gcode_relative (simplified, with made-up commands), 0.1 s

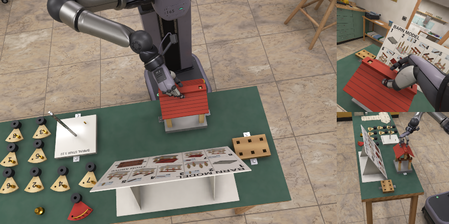R 516 -101 202, 11 48 -87, 99 -15 5, 19, tips 13 17 104, 13 61 106, 5 37 55, -8 35 49. Base. Camera 946 -204 958, -44 5 -90, 29 95 -9

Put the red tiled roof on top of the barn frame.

G91 G1 X0.0 Y0.0 Z0.0 A0.0 B0.0 C0.0 S19.6
M100 (middle) 0.0 0.3 1.0
M100 (ring) 0.0 -0.5 2.0
